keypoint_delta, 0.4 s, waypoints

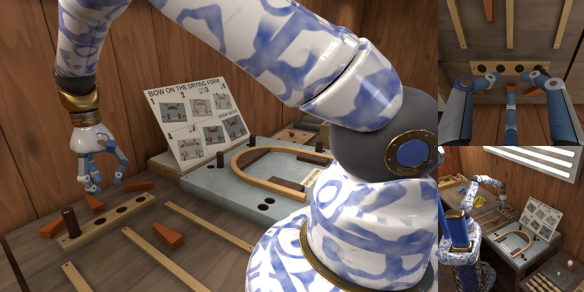R -300 281 508, -1 100 1, -94 0 -34, 39, tips 0 -28 147, 24 14 146, -24 14 147. Base. Camera 414, -2 37 93, 100 6 0

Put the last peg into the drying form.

R434505447500499498500499498t500501500i501501500m500500500 B500500500
